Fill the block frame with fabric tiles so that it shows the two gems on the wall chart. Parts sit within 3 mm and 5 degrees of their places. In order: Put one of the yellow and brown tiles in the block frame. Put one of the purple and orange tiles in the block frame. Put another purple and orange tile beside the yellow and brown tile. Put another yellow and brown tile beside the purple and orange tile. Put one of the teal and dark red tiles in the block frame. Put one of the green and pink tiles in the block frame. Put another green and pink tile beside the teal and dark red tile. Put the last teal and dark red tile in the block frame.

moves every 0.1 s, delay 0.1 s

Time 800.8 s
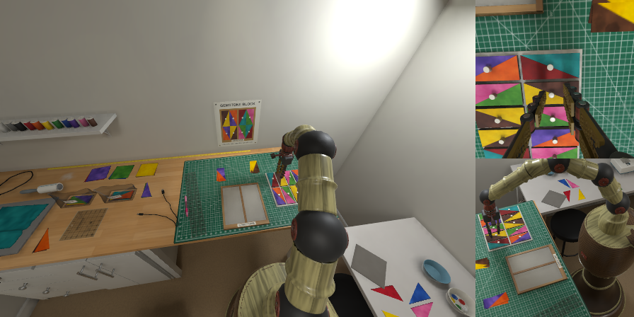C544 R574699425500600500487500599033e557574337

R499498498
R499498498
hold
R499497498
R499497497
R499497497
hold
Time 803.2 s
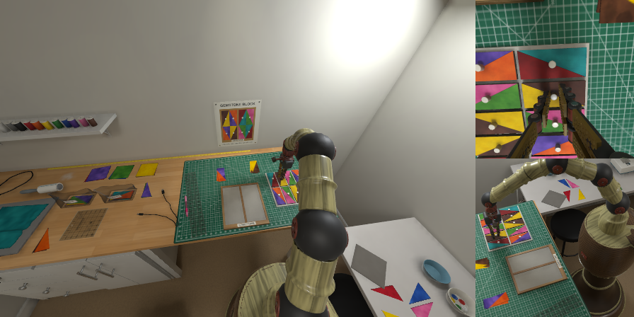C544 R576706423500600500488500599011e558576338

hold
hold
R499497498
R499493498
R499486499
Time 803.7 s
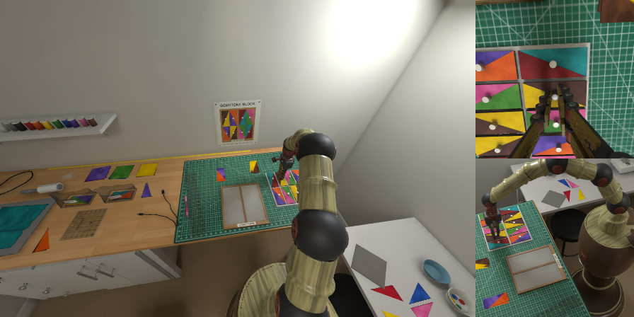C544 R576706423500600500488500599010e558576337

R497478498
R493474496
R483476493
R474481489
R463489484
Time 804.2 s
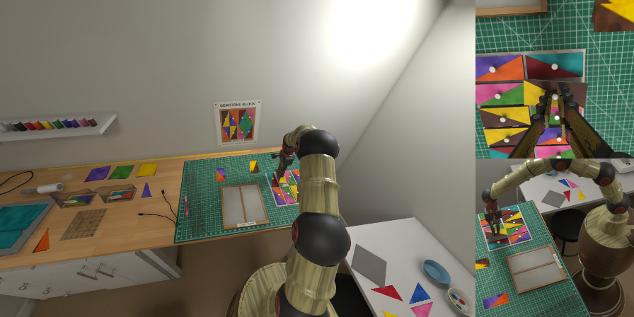C544 R572696421500600500488500599010e554569332

R455495482
R451498480
R450498480
R450498479
R450498479
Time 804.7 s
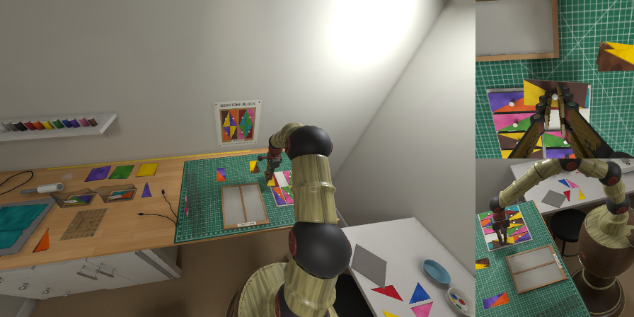C544 R548694413501600500488500599010e543562326

R451498479
R451499480
R450499480
R450499480
R451500480
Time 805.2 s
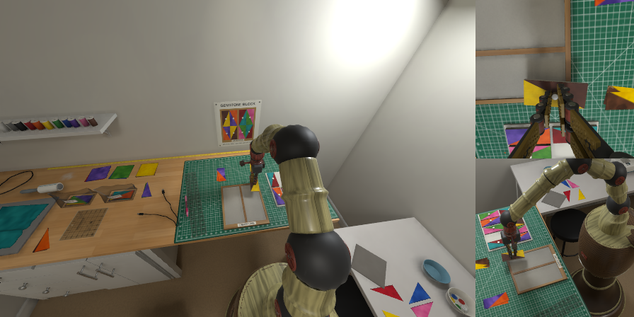C544 R522694403501600500488500599010e531559320

R451501480
R451503479
R452504480
R457504483
R464504486
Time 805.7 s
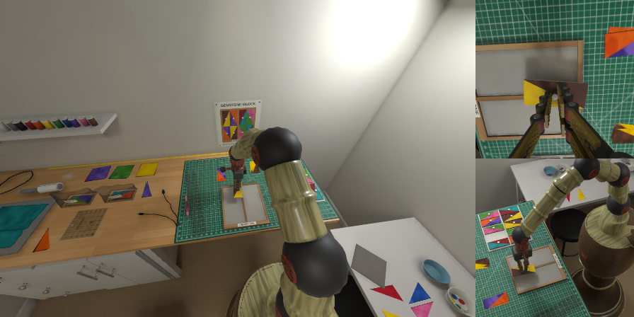C544 R497696394501600500488500599010e520559317

R476502490
R486501493
R495499496
hold
hold
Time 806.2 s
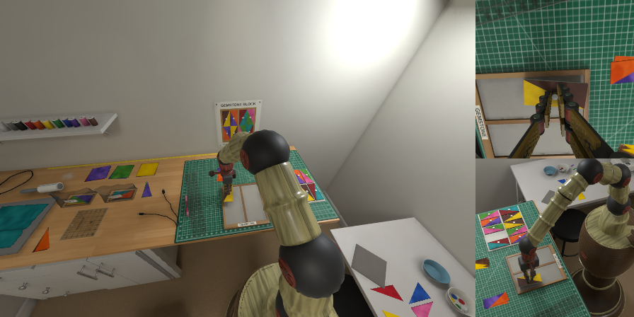C544 R487698390500600500488500599010e517559316

hold
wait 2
R502499501
hold
hold
R502498499
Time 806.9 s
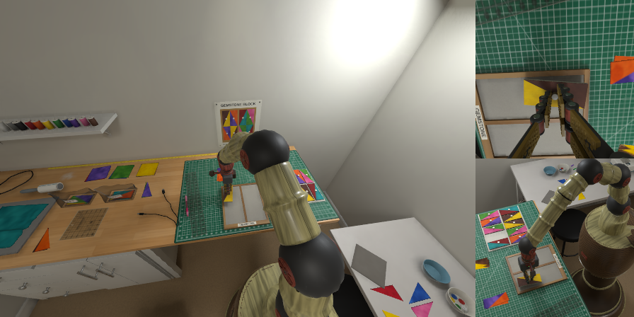C544 R487698391500600500488500599010e517559317

hold
R502498499500499500500
R500502500500494500500
R499506500500489500500
R500509500500491500500
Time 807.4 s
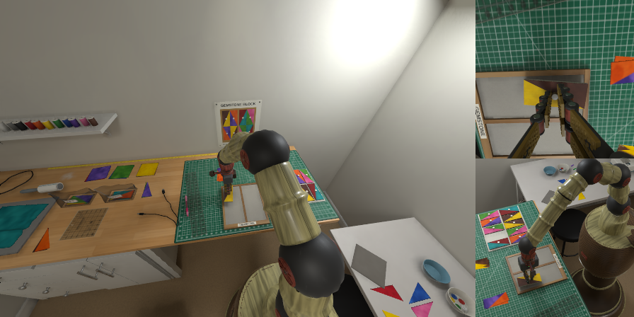C544 R487699391500600500482500598010e516560317

R501508500501496500500
R501508500
R501507499
R501506499
R500503500
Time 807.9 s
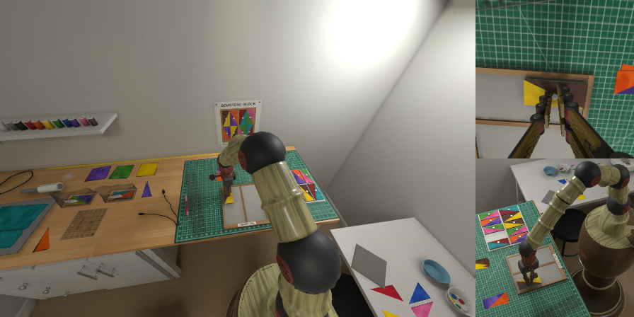C544 R487704391500600500477500597010e516562319

R499501501
R498500502
hold
hold
hold
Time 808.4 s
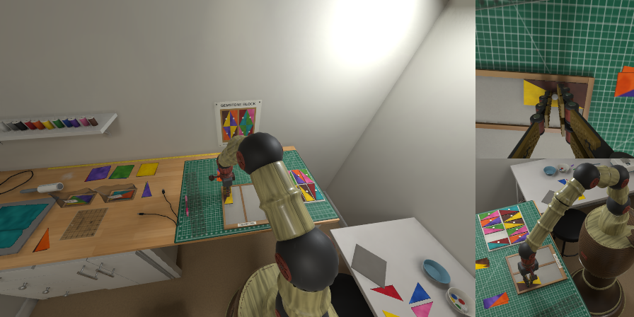C544 R486705392500600500477500597010e515563320

R501498500500500500517
hold
hold
hold
hold
hold
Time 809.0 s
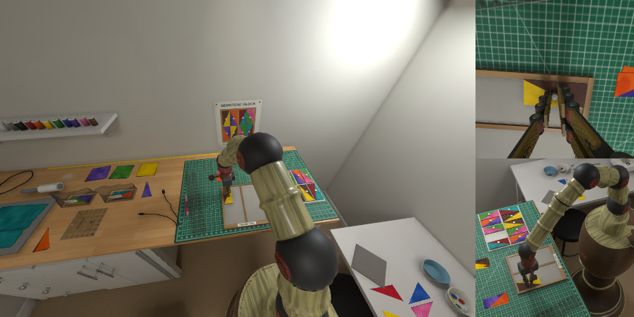C544 R486705392500600500477500597017e515563320

hold
hold
R501497499
R501492499
R503484499
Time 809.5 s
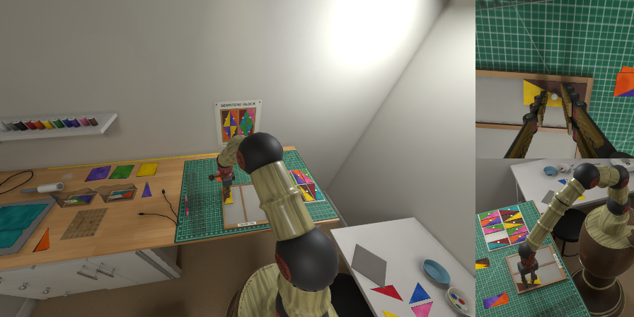C544 R486705392500600500477500597027e515563320

R506477500
R513475503
R523478507
R534485510
R545493514500501500500
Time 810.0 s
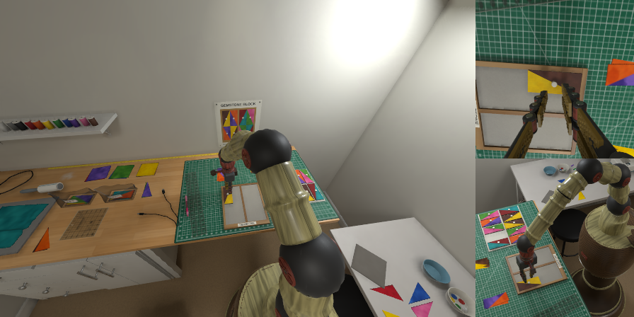C544 R493695394500600500477500597027e521558317

R553497516500502500500
R556499516
R556499516500501500500
R555499516500502500500
R556498517
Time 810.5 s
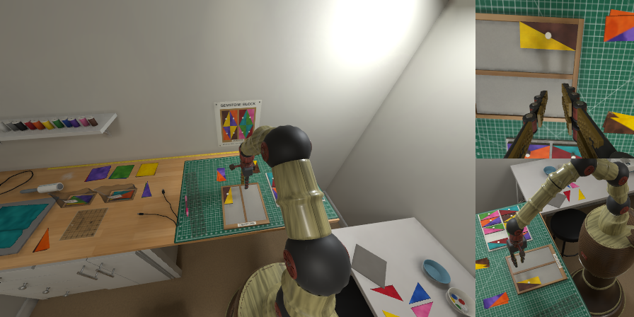C544 R519694402499600500479500598027e533559320

R556498517500502499500
R556498517
R555499516
R555499516501501499500
R555498516501502499500
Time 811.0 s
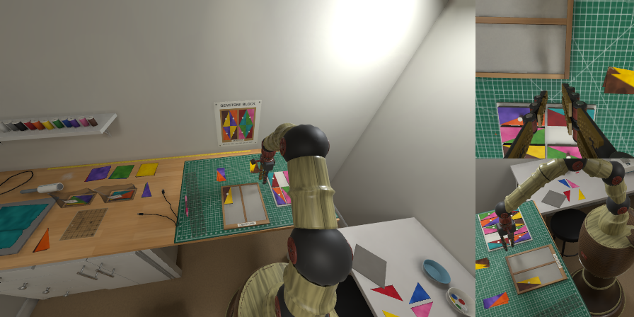C544 R548694410499600499481500598027e546562326

R555498517500502499500
R554499517500502499500
R554501517
R554503516501502499500
R554505516
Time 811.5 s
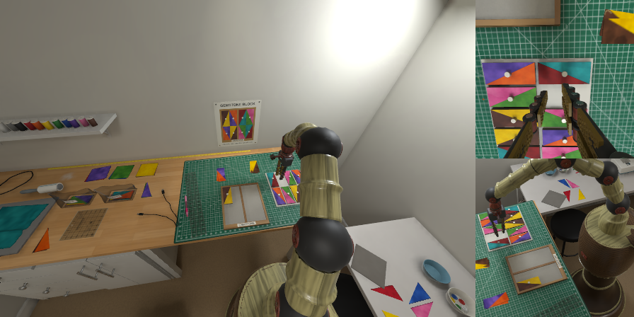C544 R577695419499600499485500599027e559569332

R554507516501502499500
R551507515
R545508513
R535506510500501499500
R523504506
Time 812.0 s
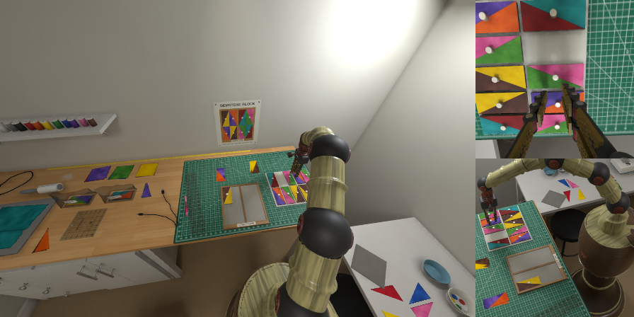C544 R603699426499600500487500599027e571581339

R512501503501501499500
hold
R500498499
R499498499
hold
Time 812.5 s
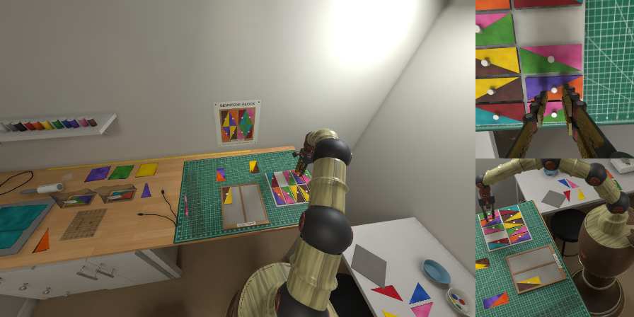C544 R608701428500600500488500599027e573583340

hold
hold
R497498498
hold
hold
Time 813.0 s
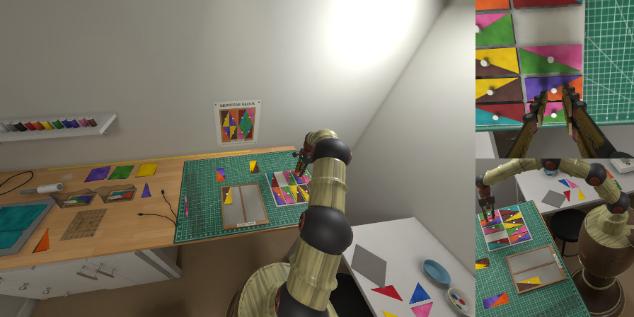C544 R607701428500600500488500599027e573583340

hold
R498503498
R497508497
R497510497
R499508498
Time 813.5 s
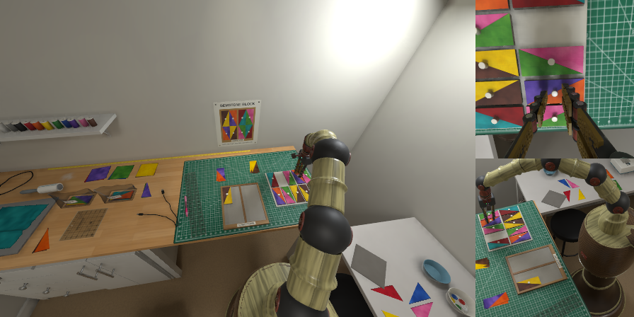C544 R606704427500600500488500599027e573584340

hold
hold
hold
hold
R499498499500500500473
hold
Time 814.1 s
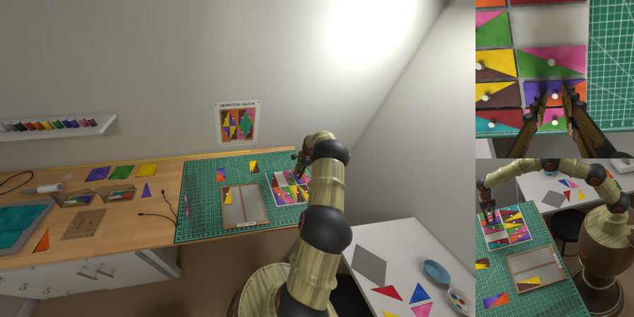C544 R607705427500600500488500599027e573584341

hold
hold
hold
hold
hold
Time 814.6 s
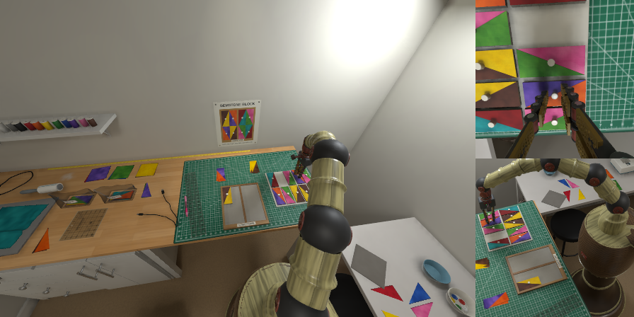C544 R606705427500600500488500599017e573584341

hold
hold
hold
hold
R499492498
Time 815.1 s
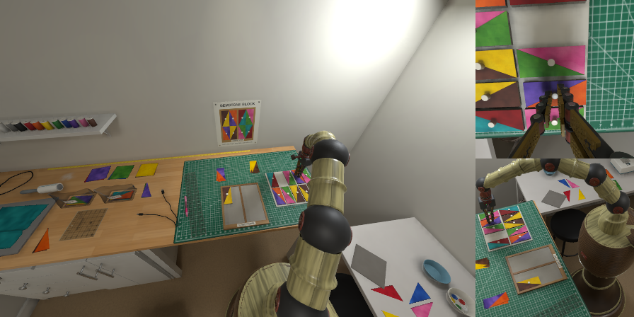C544 R607705427500600500488500599010e573584341

R499486498
R497477497500499500500
R493473495500498500500
R485473491500495500500
R477478485500489500500
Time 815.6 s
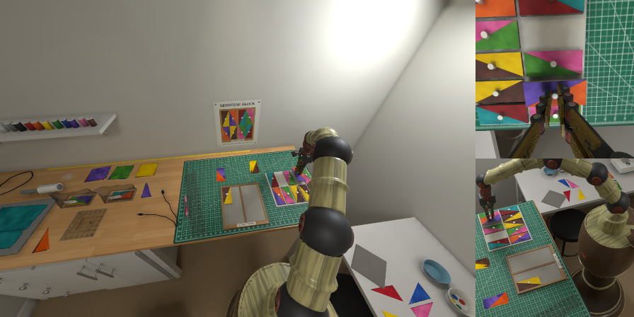C544 R603696426500600500485500599010e570578337

R467487479500481500500
R460494475500474500500
R455498473499468501500
R455498472499465501500
R456498473499465501500
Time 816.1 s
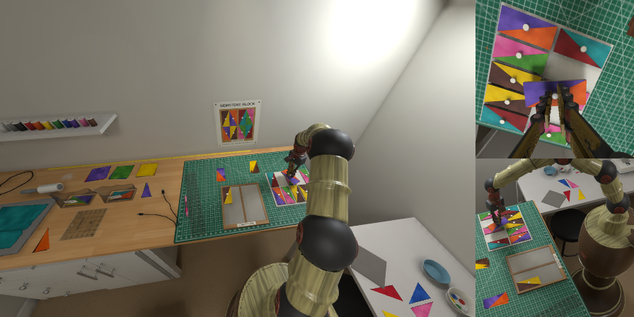C544 R584692415500600501441500581010e560566328

R456498472499465501500
R455498472499464501500
R455498472500464500500
R455498473500464500500
R455498472499465501500
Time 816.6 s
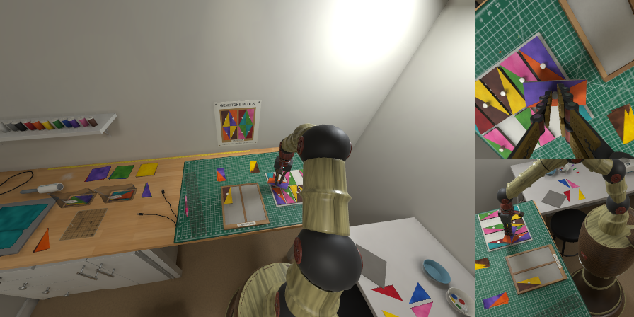C544 R561692401501600501404501529010e549557319

R456498473499465501500
R456499472499464501500
R456498473500464501500
R456498473500464501500
R456498473499465501500
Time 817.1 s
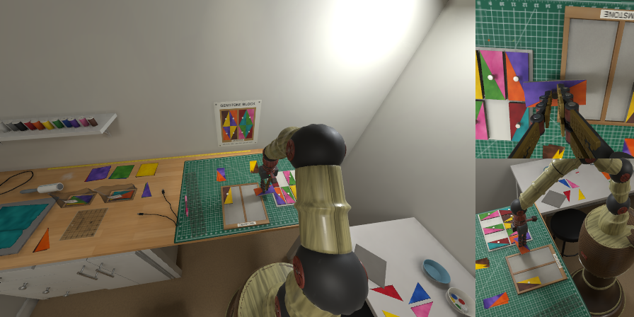C544 R538692388500600501406501466010e539552310

R456499472499465501500
R456499473499464501500
R456499473500464501500
R456502473500465501500
R457504473499465501500
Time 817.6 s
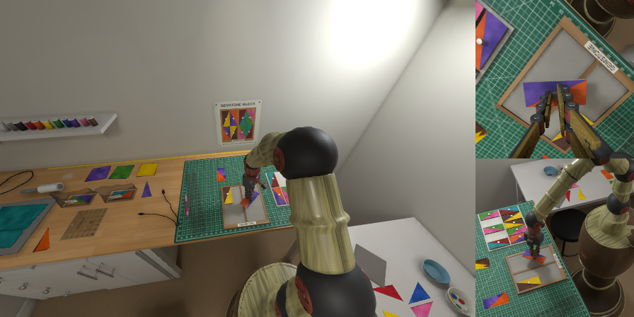C544 R514693375501600501445501416010e531549302

R457506474499464501500
R458507474499465501500
R462508476500469501500
R468507480500473501500
R478505486499481501500
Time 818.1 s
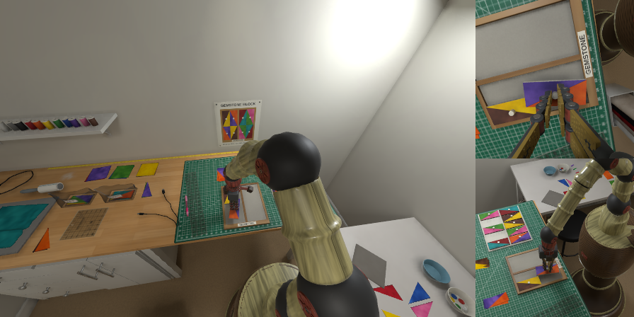C544 R494697363501600501501501400010e522549299

R487503491499488501500
R495501496
hold
R501498500500500501500
hold
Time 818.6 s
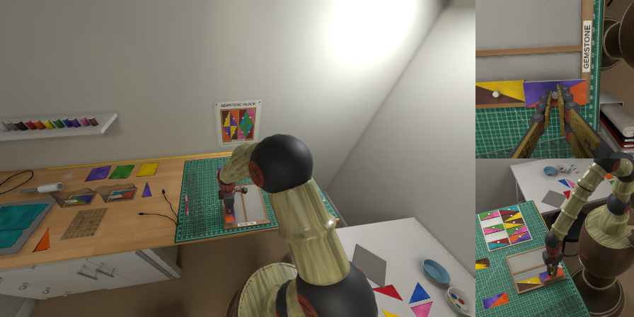C544 R490698361500600500512500401010e520550299

hold
R501499499
hold
R502499499
R503499500
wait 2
